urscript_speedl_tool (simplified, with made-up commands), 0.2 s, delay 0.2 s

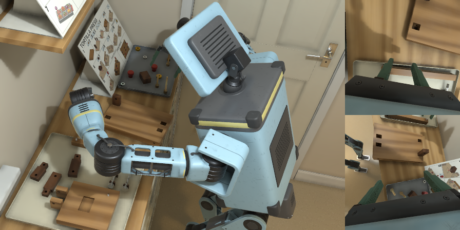R 84 1191 1472, -40 84 -36, -91 -39 11, 110. L -204 1289 1191, 10 96 26, 95 -2 -30, 49. Base. Camera 1380, 7 71 70, 99 -10 0

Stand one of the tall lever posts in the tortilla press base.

right: speedl(in_tool([0.000, 0.000, 0.000, 0.00, 0.00, 0.00]), a=5)
right: rq_move(0)
left: speedl(in_tool([-0.278, -0.050, 0.014, 0.03, -1.29, -0.05]), a=5)
left: rq_move(142)
set_base([0.000, 0.000, 0.00])
